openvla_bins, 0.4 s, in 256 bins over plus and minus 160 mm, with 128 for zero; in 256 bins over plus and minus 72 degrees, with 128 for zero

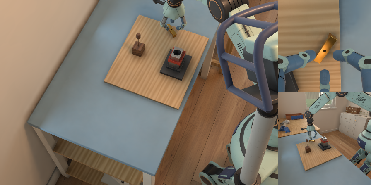R 147 -296 1888, 2 47 88, 86 -46 23, 35, tips 0 -26 147, 21 12 146, -23 13 146. Base. Camera 2392, -2 -46 -89

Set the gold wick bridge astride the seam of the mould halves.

128 129 136 128 129 129 52 128 127 128 128 128 128 127 129 129 128 128 128
